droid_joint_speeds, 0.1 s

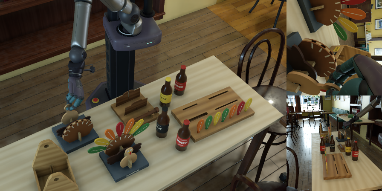R joints 77 43 39 98 -10 -1 -77, 506 -424 164, 17 -61 -78, 96 27 0, 1, tips 15 38 125, 23 54 125, 6 54 126, -10 43 56, -22 42 51. Torso joints 622. Base. Camera 1608 -523 1401, -63 26 -73, 33 94 5

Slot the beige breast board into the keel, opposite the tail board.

[-0.01, 0.03, -0.01, 0.01, -0.01, -0.04, -0.01, 1.00, 0.000, 0.000, 0.000, 0.000, 0.000, 0.000, 0.000, 0.000, 0.000, 0.000, 0.000, 0.000, 0.000, 0.000, 0.000, 0.000, 0.000, 0.000, 0.00]
